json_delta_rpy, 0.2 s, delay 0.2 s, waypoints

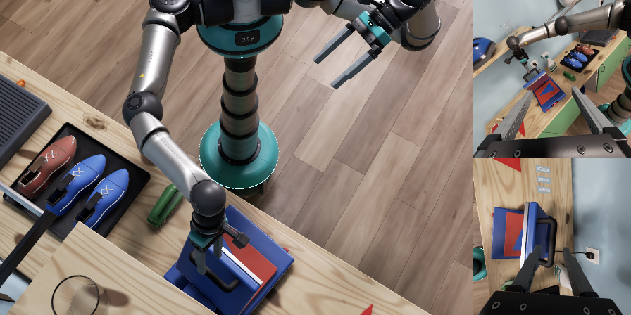R 618 -211 1242, 36 -11 -92, 56 -77 31, 45. L 304 126 1450, 28 -77 -57, -94 -11 -31, 80. Camera 804 -188 2329, -36 8 -93, 21 98 0

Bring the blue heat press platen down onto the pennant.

{"right": {"position": {"x": 2.1, "y": -2.7, "z": -9.3}, "rotation": {"roll": 0.1, "pitch": 0.1, "yaw": 0.2}}, "left": {"position": {"x": -0.2, "y": -0.2, "z": 0.0}}}
